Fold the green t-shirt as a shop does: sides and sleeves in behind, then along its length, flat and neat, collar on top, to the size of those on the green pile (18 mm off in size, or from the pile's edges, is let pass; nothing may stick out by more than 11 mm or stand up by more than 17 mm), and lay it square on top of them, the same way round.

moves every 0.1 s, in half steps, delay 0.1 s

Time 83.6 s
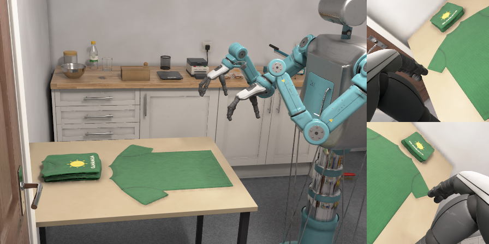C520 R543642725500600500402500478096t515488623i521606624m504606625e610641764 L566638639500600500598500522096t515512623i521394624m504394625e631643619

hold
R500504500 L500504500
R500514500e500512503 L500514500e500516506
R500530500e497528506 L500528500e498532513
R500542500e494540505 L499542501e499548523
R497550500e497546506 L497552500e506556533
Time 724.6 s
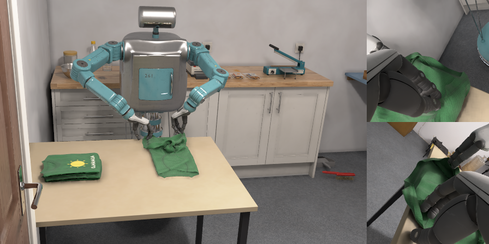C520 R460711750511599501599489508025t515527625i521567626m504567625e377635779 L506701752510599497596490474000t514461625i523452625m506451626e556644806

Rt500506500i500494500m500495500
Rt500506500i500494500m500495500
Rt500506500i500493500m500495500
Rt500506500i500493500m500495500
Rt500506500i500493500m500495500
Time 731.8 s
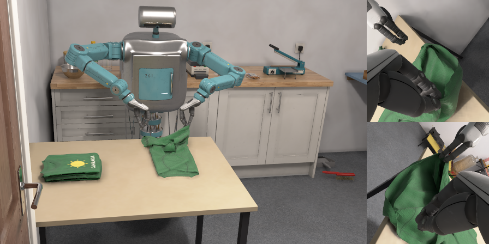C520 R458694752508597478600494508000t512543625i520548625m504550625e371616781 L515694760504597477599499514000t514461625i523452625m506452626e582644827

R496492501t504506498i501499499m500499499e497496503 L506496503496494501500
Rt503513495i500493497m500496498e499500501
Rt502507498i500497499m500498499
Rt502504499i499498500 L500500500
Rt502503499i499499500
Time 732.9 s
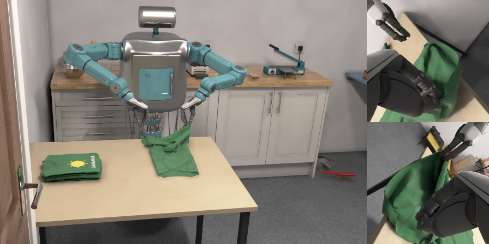C520 R457693752507597476600495508000t513542624i521551625m504551625e370615781 L516693761504597476599500517000t514461625i523452625m506452626e584643828

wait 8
Rt501503498
hold
hold
R504502496503498500500t501500500i501502501m500501500
R512506492506496497500t501492501i501510502m500509501
R517510489512494495500t501484500i501515501m500519502
R522514488513494493500t501484500i500516500m500515500
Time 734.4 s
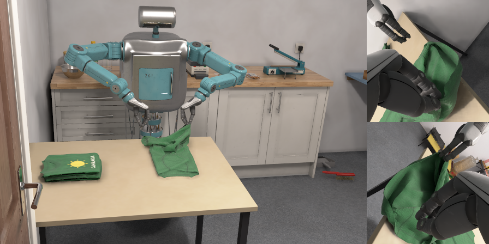C520 R459694751509597479599493509003t514538624i522556626m504556626e371619780 L516693761504597476599500517000t514461625i523452625m506452626e584643828

R523516487514492492500m500509499
R523518487516490491500i499505499
R520520487517490489500
R516524488520490489500
R510526490519490491500t500501501i500499500
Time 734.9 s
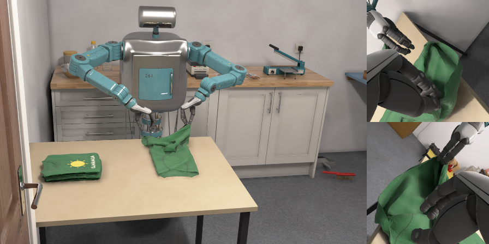C520 R465699748517598494597484516029t515525624i522569625m504568625e377632778 L516693761504597476599500517000t514461625i523452625m506452626e584643828

R506526495514492492500
R503528497509494495500
R501528499
R500528500
R500528500
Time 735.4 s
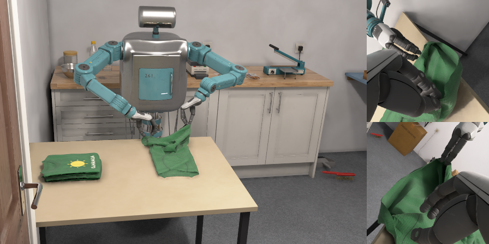C520 R466706747522597505595477519028t515526625i522568625m504568625e381641778 L516693760504597476599500517000t514461625i523452625m506452626e584643828

R500524500e506508500
R500520500e506506500
R500514500e503504500
hold
Rt501499500
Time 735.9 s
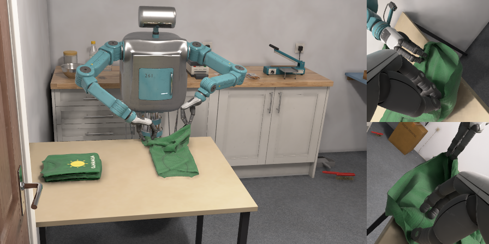C520 R466710747522597504596477519027t515526625i522568625m504568625e382642778 L516693761504597476599500517000t514461625i523452625m506452626e584643828

hold
hold
Rt500504500i500496500m500496500
Rt500505500i500495500m500495500
Rt500505500i500495500m500495500
Rt500504500i500494500m500495500
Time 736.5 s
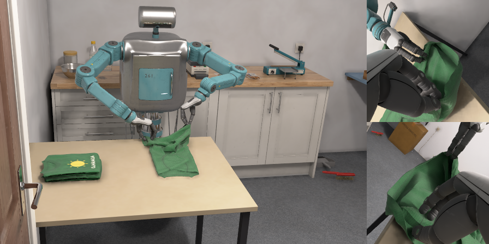C520 R466711747522597504596478519018t515531624i522564626m504564625e382642778 L516693761504597476599500517000t514461625i523452625m506452626e584643828

R500502500t500504500i500494500m500495500
Rt500504500i500494500m500495500
Rt500504500i500494500m500494500
Rt500504500i499494500m500494500
Rt500505500i499493500m500494500
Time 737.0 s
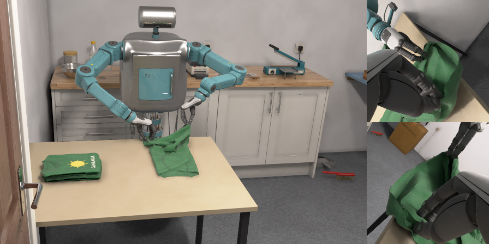C520 R466711747522597505596477519006t515535625i522556626m504556626e382643778 L516693761504597476599500517000t514461625i523452625m506452626e584643828

Rt500506499i500492498m500493499
Rt500507499i500492498m501493499
Rt500503499m501493499
Rt500509497i499493497m501496498
Rt501518494i498487495m500493496
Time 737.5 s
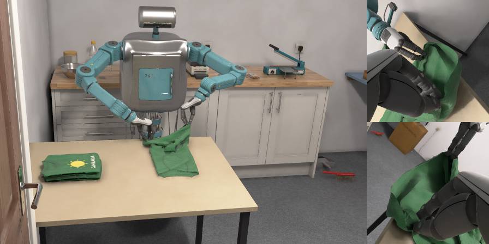C520 R466711747522597505596477519000t516536625i522551626m504551627e382643778 L516693761504597476599500517000t514461625i523452625m506452626e584643828

Rt502526490i498483493m500491495
hold
hold
hold
R499502499499500501500
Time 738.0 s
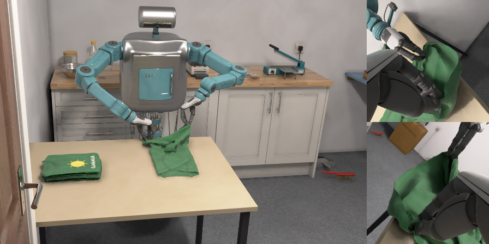C520 R466711747522597505596477519000t513537625i517552626m503550626e382643778 L516693761504597476599500517000t514461625i523452625m506452626e584643828

R497502500498500504500
R497504500500500506500
R497504500500500506500
R496504498498500507500
R496504498498500507500
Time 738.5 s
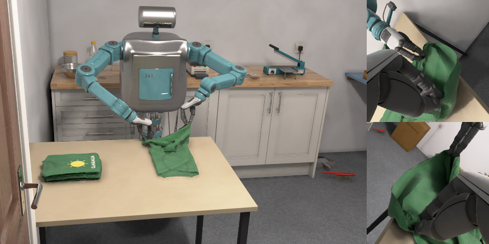C520 R465711747518598503596482519000t513537625i517552626m503550626e383641778 L516693761504597476599500517000t514461625i523452625m506452626e584643828

R497506500500500506500
R497506500500500506500
R496506501498500507500
hold
R497506500498500504500
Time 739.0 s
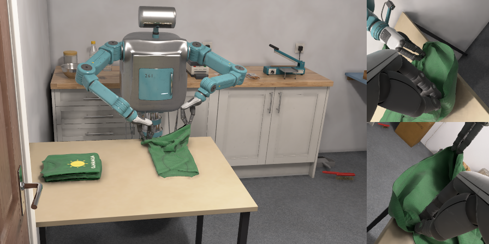C520 R465711747513599502597487519000t513537625i517552626m503550626e383639777 L516693761504597476599500517000t514461625i523452625m506452626e584643828

hold
hold
R497506500501500501500
hold
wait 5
R500498503499500501500
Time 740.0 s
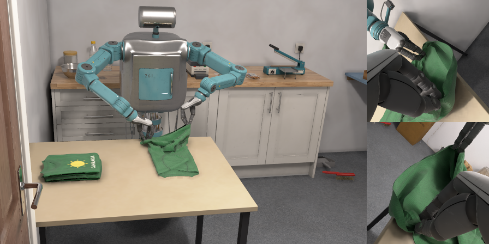C520 R464711747512599502597488519000t513537625i517552626m503550626e383638777 L516693761504597476599500517000t514461625i523452625m506452626e584643828

R500492506496502501500
R500482506493504501500
R500476506493504501500t504526490
R498474507491502502500
R500474508491502502500e489466500
